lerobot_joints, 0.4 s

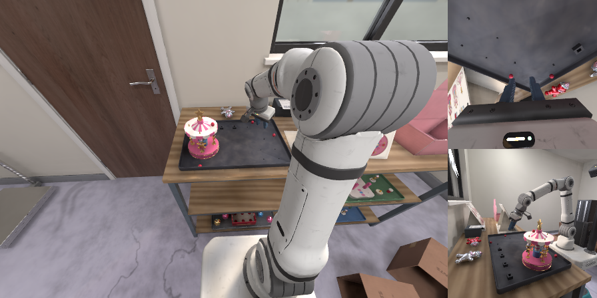R joints -2 10 108 -25 47 62, 579 -53 104, 31 -30 -90, 71 71 1, 30. Torso joints 334. Base. Camera 5 147 518, 71 -3 -71, -4 -100 0
{"j1.pos": -1.8, "j2.pos": 9.7, "j3.pos": 107.8, "j4.pos": -25.3, "j5.pos": 47.0, "j6.pos": 61.8, "grip.pos": 27, "t1.pos": 334.2, "forward.pos": 0.0, "left.pos": 0.0, "turn_left.pos": 0.0}

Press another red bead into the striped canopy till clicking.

{"j1.pos": 2.7, "j2.pos": 18.9, "j3.pos": 101.2, "j4.pos": -30.5, "j5.pos": 53.8, "j6.pos": 86.6, "grip.pos": 27, "t1.pos": 334.3, "forward.pos": 0.1, "left.pos": 0.0, "turn_left.pos": 0.0}
